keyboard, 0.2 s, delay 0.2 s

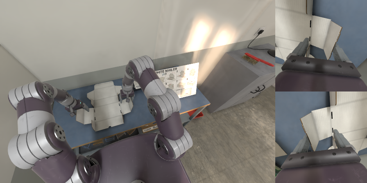R -88 728 456, -12 99 -2, -95 -12 -28, 80. L -420 728 356, 10 99 5, -95 11 -28, 81. Base. Head -18 53. Camera 831, 0 80 60, 100 0 0

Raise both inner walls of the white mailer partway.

R> a27 r7 s8 k2 j5 x15 L> d27 r7 w9 i1 l5 x15
